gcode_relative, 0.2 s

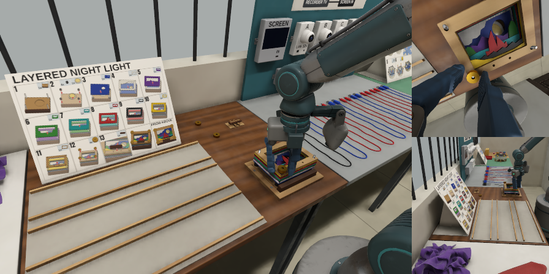R 319 64 84, -8 -13 -99, -40 -90 15, 33. Base. Camera -65 399 503, 78 -21 -59, -22 -97 5

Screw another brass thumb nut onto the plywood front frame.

G91 G1 X6.0 Y2.1 Z-0.2 A0.5 B0.0 C25.3 S0.2
